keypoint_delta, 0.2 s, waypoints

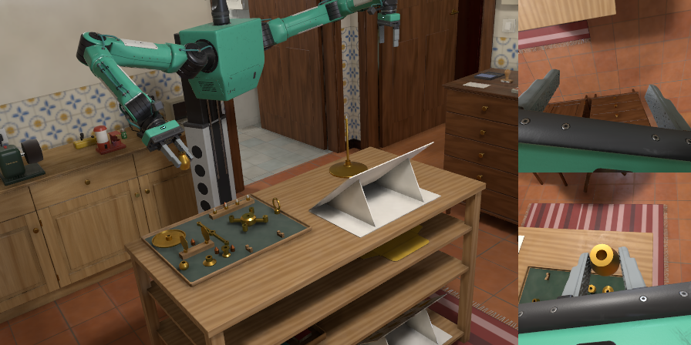R -272 523 1346, 57 65 -49, -65 0 -76, 36. L 521 417 2247, 0 100 1, -28 -1 96, 110. Base. Camera 902, -4 40 92, 99 10 0

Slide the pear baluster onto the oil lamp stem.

R517505494485478454530477509 L500500500 B500500500
